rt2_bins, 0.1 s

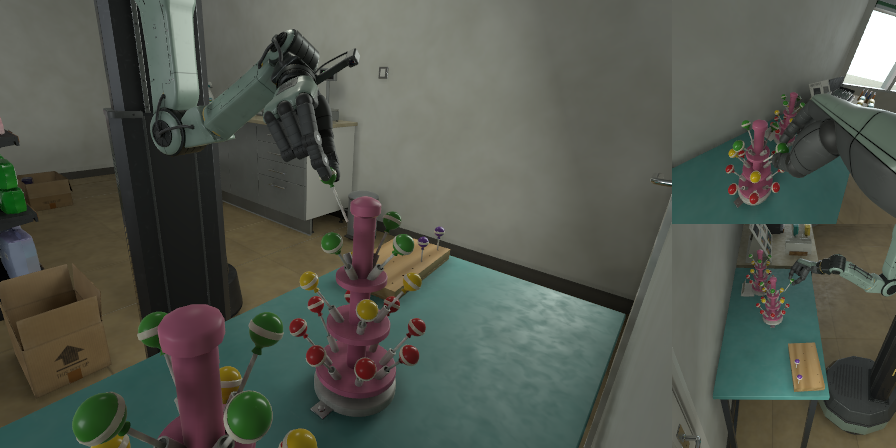R 540 82 300, 51 12 -85, 58 -78 24, 8, tips 20 38 149, 21 77 150, 8 54 76, -14 52 68. Base. Camera 993 -219 418, -77 54 -35, 57 82 3

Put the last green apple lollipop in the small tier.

0 133 121 126 129 125 126 255 128 128 128 128 128 128 128 128 128 128 128 128 128 128 128
